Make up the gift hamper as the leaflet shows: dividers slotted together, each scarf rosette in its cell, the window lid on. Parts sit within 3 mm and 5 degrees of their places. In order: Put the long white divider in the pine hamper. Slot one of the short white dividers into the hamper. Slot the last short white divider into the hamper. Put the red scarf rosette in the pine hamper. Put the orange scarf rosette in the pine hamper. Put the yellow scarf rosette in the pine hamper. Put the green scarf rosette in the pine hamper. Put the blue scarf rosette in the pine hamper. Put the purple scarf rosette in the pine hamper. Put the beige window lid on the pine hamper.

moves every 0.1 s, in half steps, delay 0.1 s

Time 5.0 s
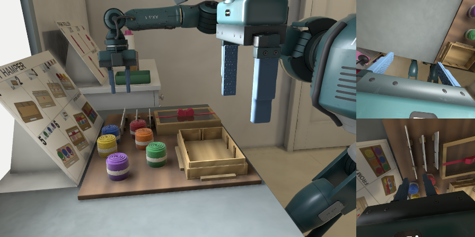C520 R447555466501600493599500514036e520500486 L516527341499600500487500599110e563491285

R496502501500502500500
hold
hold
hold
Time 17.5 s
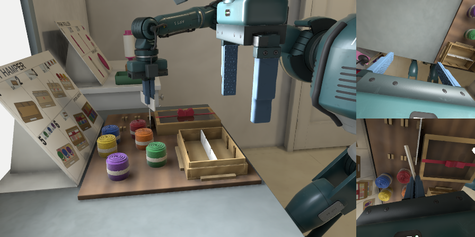C520 R472561455500600500588500548002e530498502 L516527341499600500487500599110e563491285

R549506447499462498500
R549504447500464500500
R550504445500462500500e495490488
R549504447500462500500e494488484
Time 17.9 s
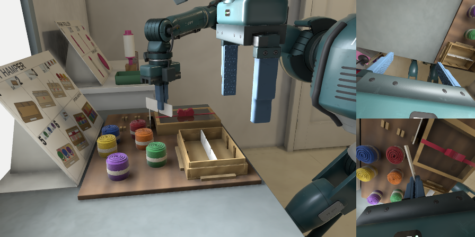C520 R483562443500600500571500571002e530498501 L516527341499600500487500599110e563491285

R550506448500462500500
R549506447499464498500
R549506447499464498500
R549504447500462500500
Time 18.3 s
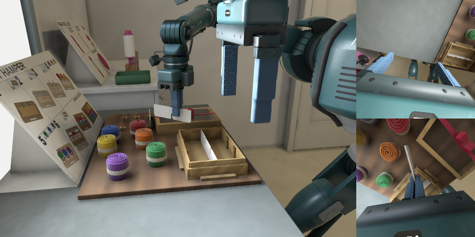C520 R493564431500600500548500588002e528496497 L516527341499600500487500599110e563492285

R550504448500462500500
R549506447500464500500
R549506447500464500500e484490461
R549504447499462498500e484488458
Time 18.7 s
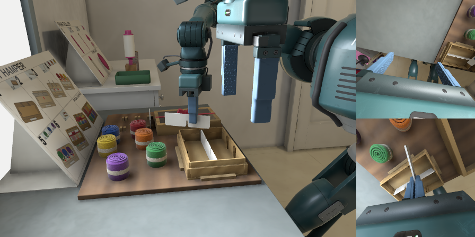C520 R504565420500600501522500598002e524495491 L516527341499600500487500599110e563491285

R547504451499464498500
R543506455500468500500
R531504465500476500500
R520502477500486500500
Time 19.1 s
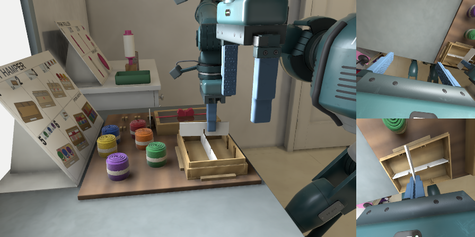C520 R514566409500600500495500600002e521493482 L516527341499600500487500599110e563491285

R511500491499494498500
R503500497
hold
hold
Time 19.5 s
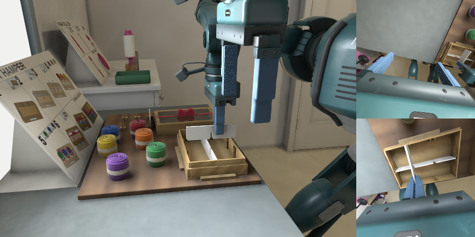C520 R517566406501600500488500599002e520493479 L516527341499600500487500599110e563491285

hold
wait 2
R499514498501498502500
R500526497
R500528497
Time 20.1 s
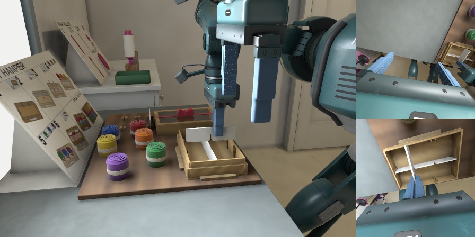C520 R517568406500600501488499599002e520494479 L516527341499600500487500599110e563491285

R500524500498500501500
R500524500
R500526500
R500532500
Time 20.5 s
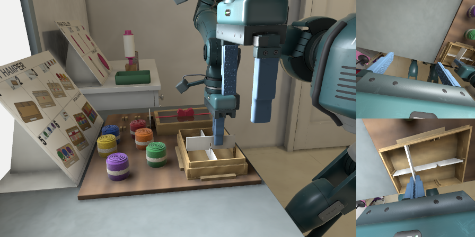C520 R517573406500600500488500599002e518497478 L516527341499600500487500599110e563491285

R500538500
R500532500e495510491
R500522500
R500510500
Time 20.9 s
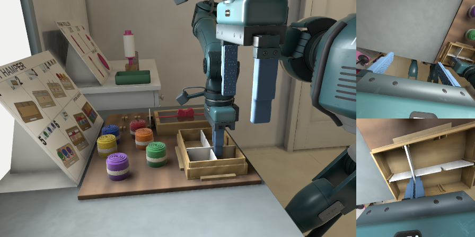C520 R517580406500600500488500599002e517500477 L516527341499600500487500599110e563491285

hold
hold
R500500500
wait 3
R500500500500500500512
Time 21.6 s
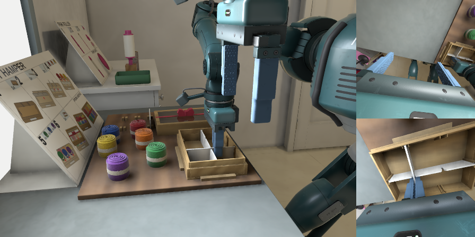C520 R517581406500600500488500599002e517500477 L516527341499600500487500599110e563491285

hold
hold
hold
R500494500
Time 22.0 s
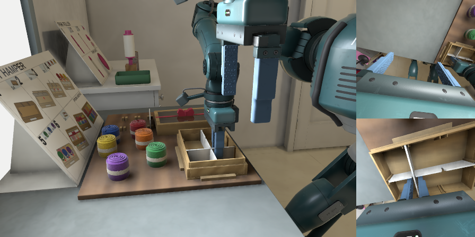C520 R517581406500600500488500599014e517500477 L516527341499600500487500599110e563491285

R501480502
R501456502
R500428503500502500500
R492416512500508500500
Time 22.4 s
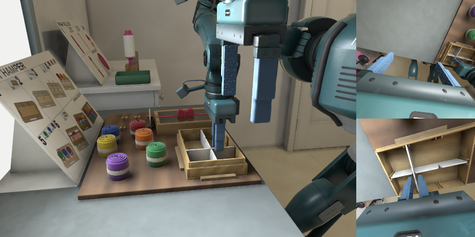C520 R517574406500600500488500599014e518498478 L516527341499600500487500599110e563491285

R479428531502520499500
R467454547500530497522e527482546
R461482555500536497500e523494551
R461502558500536497500e519506550
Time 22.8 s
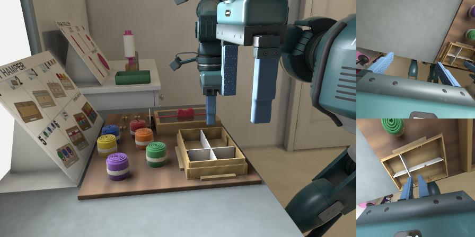C520 R512561413501600500505500600020e523492485 L516527341499600500487500599110e563492285

R459508560500536497500
R459508560500538500500
R461508558500538500500
R459508560500538500500
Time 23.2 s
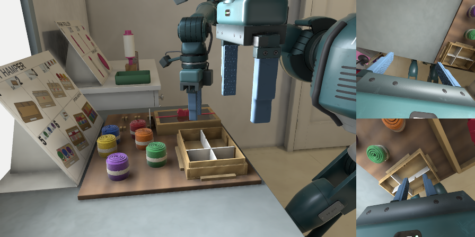C520 R503562426502600499532500595036e527494495 L516527341499600500487500599110e563491285

R459508560500538497500
R459508560500536497500
R459508557499536498500e518508527
R459508557500538500500
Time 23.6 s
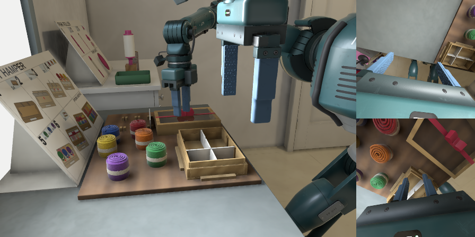C520 R494564439503600498557500582036e531498503 L516527341499600500487500599110e563491285

R459506557500538500500
R459508560499536498500
R459510560499536498500
R459508560500538500500
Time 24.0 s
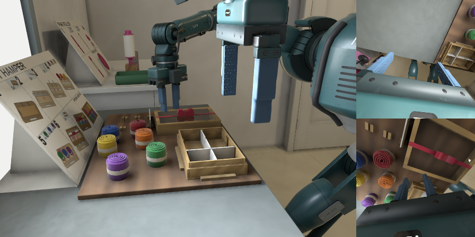C520 R486566452503600496577500563036e534500508 L516527341499600500487500599110e563491285

R459506560500538500500
R459508557499536498500e507504508
R459510557499536498500
R459506557500536500500
